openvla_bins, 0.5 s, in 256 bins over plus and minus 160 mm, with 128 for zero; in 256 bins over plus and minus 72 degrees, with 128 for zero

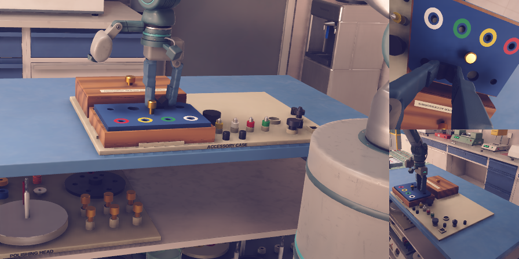R -96 -63 1340, -8 94 32, -94 4 -35, 31. Base. Camera 455, 8 -94 -33

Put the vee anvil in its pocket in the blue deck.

128 128 128 128 128 127 118 128 128 128
